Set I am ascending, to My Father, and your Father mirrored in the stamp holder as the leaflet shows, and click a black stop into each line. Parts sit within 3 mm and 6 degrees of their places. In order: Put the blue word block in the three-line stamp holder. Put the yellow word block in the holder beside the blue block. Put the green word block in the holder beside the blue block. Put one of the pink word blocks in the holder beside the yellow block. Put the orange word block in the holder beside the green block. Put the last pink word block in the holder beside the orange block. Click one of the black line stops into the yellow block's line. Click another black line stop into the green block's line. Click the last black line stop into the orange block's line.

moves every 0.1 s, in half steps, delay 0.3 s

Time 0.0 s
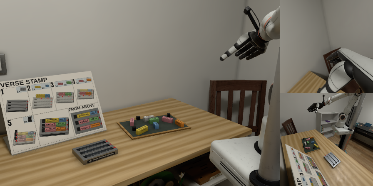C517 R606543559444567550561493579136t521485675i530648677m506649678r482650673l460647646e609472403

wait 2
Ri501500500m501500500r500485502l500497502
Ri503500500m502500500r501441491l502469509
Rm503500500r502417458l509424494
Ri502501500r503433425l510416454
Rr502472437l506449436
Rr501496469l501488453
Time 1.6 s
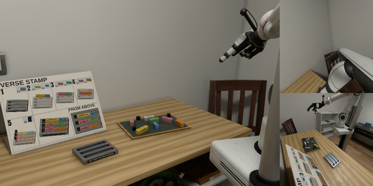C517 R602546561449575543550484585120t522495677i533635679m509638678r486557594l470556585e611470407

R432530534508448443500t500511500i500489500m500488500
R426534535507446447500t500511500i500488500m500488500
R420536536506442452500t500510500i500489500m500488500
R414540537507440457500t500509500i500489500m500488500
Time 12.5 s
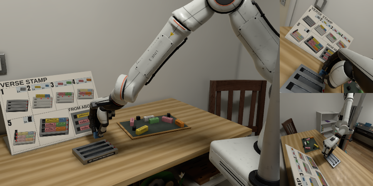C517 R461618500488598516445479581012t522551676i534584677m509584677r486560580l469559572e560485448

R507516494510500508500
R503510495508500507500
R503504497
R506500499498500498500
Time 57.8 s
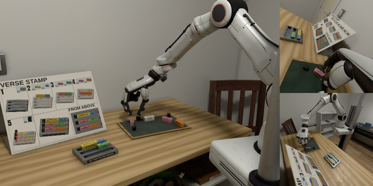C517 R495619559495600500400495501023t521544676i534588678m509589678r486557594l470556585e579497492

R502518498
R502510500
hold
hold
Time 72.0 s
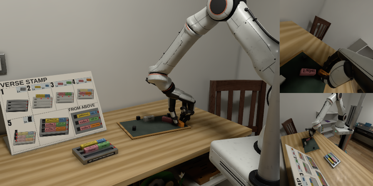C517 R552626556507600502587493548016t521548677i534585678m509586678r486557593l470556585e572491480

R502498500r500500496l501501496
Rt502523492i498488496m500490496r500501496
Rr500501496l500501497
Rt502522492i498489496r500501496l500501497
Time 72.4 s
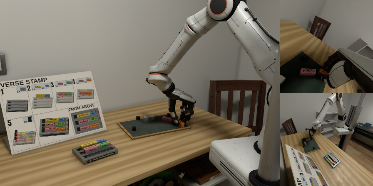C517 R553626556507600502587493548013t521551676i533584677m508585677r486557589l470556580e572491480

Rr500501496l500501497
Rt502521493l500501497
R503498497r499502498
hold
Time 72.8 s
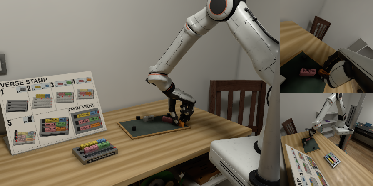C517 R553626556507600502587493548012t521551676i533584677m509585677r486558583l470558576e572491480

hold
Rt502520493i499490497m499491496r500502499l500501499
hold
R502492498
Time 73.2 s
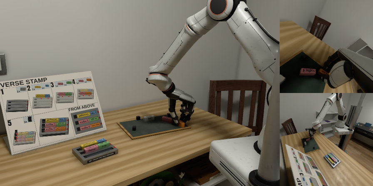C517 R553626556507600502587493548013t521551676i533584677m509585677r486559580l469559573e572491480

R502480498m500491496
R502466498t502519493
R503456497
R491450488505490503500
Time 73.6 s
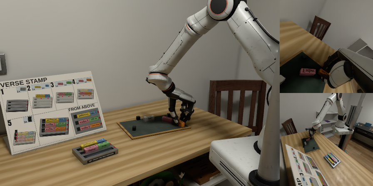C517 R553625556507600502587493548013t521551676i534584678m508585677r486561580l469560572e572491480

R466446469512472508500
R441450447517460511500
R421462431519454512500
R411474421515452513500
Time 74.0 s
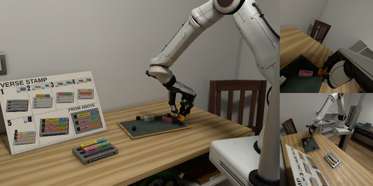C517 R550616554504600505584493553013t521551676i534584678m509585677r486561580l469560572e576486475

R408484418511452512500
R409490420508452510500
R410496419508452508500
R410496417505450505500
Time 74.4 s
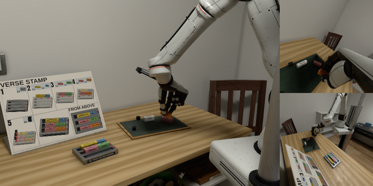C517 R531608540492598518561491578013t521551676i534584678m509585677r486561580l469560572e581476459

R407498414504448501500
R410498416506448499500
R410500416505448495500
R409504414504446491500
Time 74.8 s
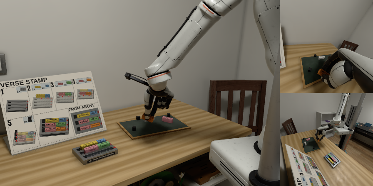C517 R510607522482597518529487595013t521551676i534584678m509585677r486561580l469560572e581474450

R407508412506444489500
R416516418508448488500
R424522425507452486500
R439528438505458487500
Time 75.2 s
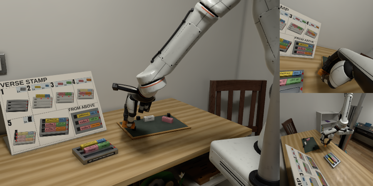C517 R490608503481597515488482598013t521551676i534584678m509585677r486561580l469560572e578474445

R455532455506464489500
R469530470504472491500
R482522483503482495500
R492514493502490498500
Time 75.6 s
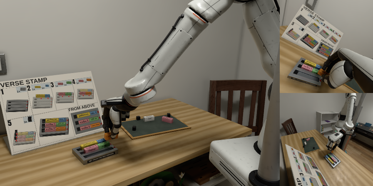C517 R474614488488598515454481587013t521551676i534584678m509585677r486561580l469560572e570478442

R498506498
R498500500498498500500
hold
R502498502
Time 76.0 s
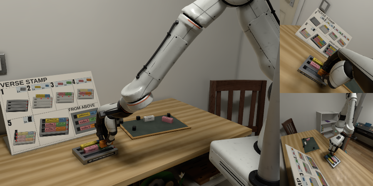C517 R471618484491598516443481580013t521551676i534584678m509585677r486561580l469560572e565481441

hold
hold
hold
hold
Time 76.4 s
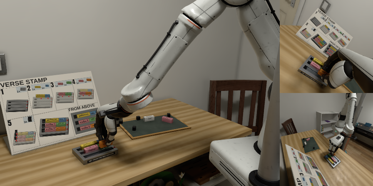C517 R471619484490598515443482580013t521551676i534584678m509585677r486561580l469560572e565481442

hold
R500498502
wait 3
R506512501508498508500
R509526502516496517500
R510528498516498517500
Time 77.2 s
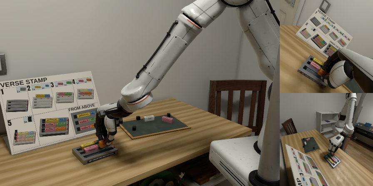C517 R470619485490598515443482580013t521551676i534584678m509585677r486561580l469560572e565481442

R507518494513500513500
R505510495508500507500
hold
R506500499
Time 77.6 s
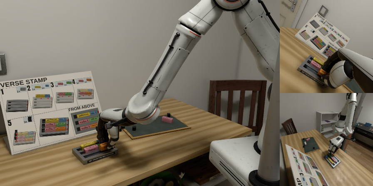C517 R471623485481595525444469577013t521551676i534584678m509585677r486561580l469560572e561483441

R506498499495500497500
R502500502488500490500
R497500507482500485500
R498500509483500487500t501519493
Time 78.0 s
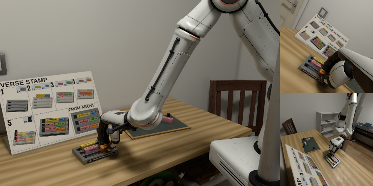C517 R472624484480594526444467576013t521551676i534584678m509585677r486561580l469560572e560485440

R499498506486500491500
R501496506
R503496505498500498500
R505498503
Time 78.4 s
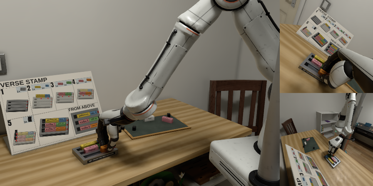C517 R472625485489598514442482579013t521551675i534584678m509585677r486561580l469560572e562483443

Rt501521493i498489496
hold
hold
Rt500511497i499495498m500495498
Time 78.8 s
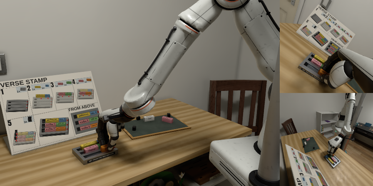C517 R472625486489599513442484580013t521550675i534584678m509585677r486561580l469560572e563483444

Rt500501500i500500501m500499500
Rt500499500i500501500m500501500
Rt500499500i500502500m500502500
Rt500499500m500503500
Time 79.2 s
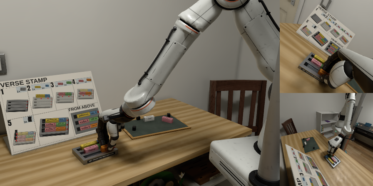C517 R472625486489599513442484580013t521550676i534584677m509585677r486561580l469560572e563483444

Rt500500499m500502500
Ri500501500m500502500
Ri500501500
R500498500i500502500m500502501
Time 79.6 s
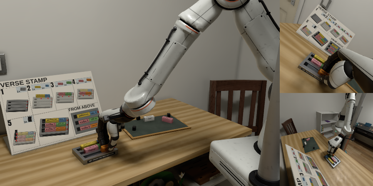C517 R472625486489599513442483580017t521547676i534586678m509586677r486561580l469560572e563483444

hold
R500496500m500503501
R500494500
R499486504497498503500
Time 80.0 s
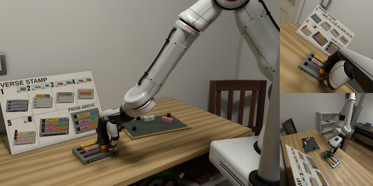C517 R472625486489599513442483580018t521548675i534586677m509586677r486561580l469560572e563483444

R502478508490494508500
R501478512490494510500t500499500m500499500r500499502l500499502
R496486517t500498501r500500505
R492496518498500502500t500497501r500498505l501497507
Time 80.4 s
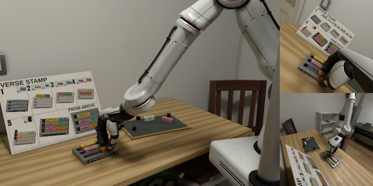C517 R471623486488599511441484579020t522548675i534588677m509589677r486561580l469560572e564482444

R490500519r500497509l502496506
R491502514m500501501l501498507
R495504507r500499507l501500505
R500504502r500500503l500500503
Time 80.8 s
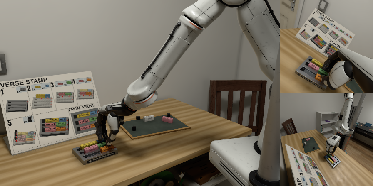C517 R470621490484598507440485579021t521545676i534588677m509588677r486559585l469557577e566481446

Rr500500502l500500502
hold
Rt500499501
hold
R502492500
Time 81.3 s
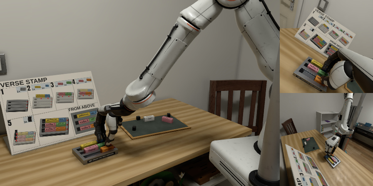C517 R468622491484598507440485579022t521545676i534588678m509589678r486557593l469555584e565482448

R502480500
R505460515503494497500i500501501
R511442541508484492500
R519430566512472489500
R524430581512464487500
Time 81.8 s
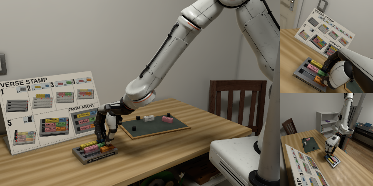C517 R468619491484598507440484579023t521544677i534588678m509589678r486557593l469556584e568480447

R525436585510460490500
R523450577507460492500
R526462572507462492500
R534464581509458494500
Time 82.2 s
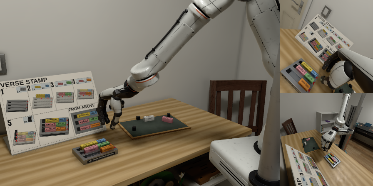C517 R472606504490599512425484565024t521544677i534589678m509589678r486557593l469556584e576476450

R549470592508448492500
R561476601509440494500
R570488603507438494500
R571500597505438497500
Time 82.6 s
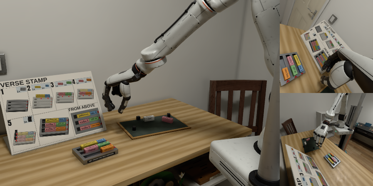C517 R478597521492599515408487537024t521544677i534589678m509589678r486557593l469556584e583474457

R574512592503440497500
R581522589502440498500
R586532583497442497500
R586540573494448493500
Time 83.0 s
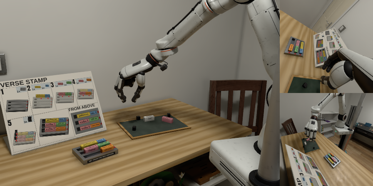C517 R492594543488598516401490490024t521544677i534589678m509589678r486557593l469556584e586479471

R584544563492452490500
R577542553489458488500
R576542549489464488500
R568540540491468488500
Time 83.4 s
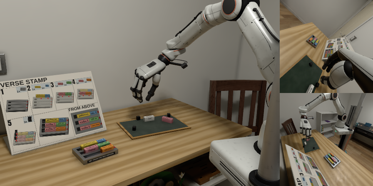C517 R510600561484598510415491448024t521544677i534589678m509589678r486557593l469556584e587493492

R558536532492472490500
R546532525494478489500
R536526517496482491500
R525518509499488494500
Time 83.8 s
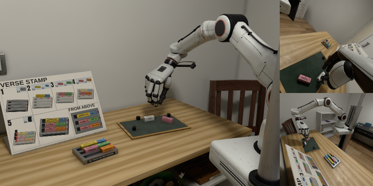C517 R527609571489599499433492426024t521544677i534589678m509589678r486557593l469556584e587513508

R515512505499492496500
R509506502
hold
R502498498502500498500
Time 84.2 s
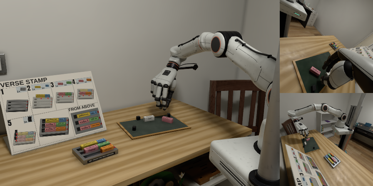C517 R536614575495600494445492417024t521544677i534589678m509589678r486557593l469556584e587528515

hold
hold
hold
hold
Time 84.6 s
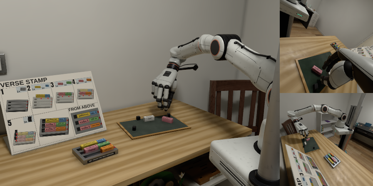C517 R537615575496600494446493416024t521544677i534589678m509589678r486557593l469556584e586529515

hold
hold
R501498496
hold
R502498498
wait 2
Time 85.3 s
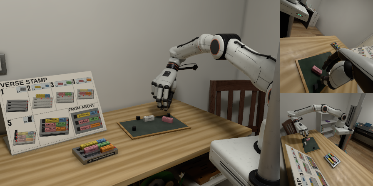C517 R536615575496600494446493416024t521544677i534589678m509589678r486557593l469556584e586529514

R505506487
R511520465
R513526458
R513528464
R507526478498498502500
